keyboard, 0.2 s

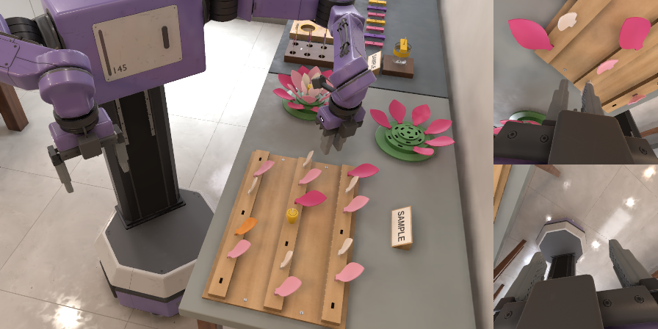R -274 607 588, 0 100 0, -86 0 -51, 94. L 208 725 799, -5 99 12, -93 0 -37, 23. Base. Camera 840, 1 70 71, 100 -1 0

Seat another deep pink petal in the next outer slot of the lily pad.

L> a27 f1 s25 k1 q20 l1
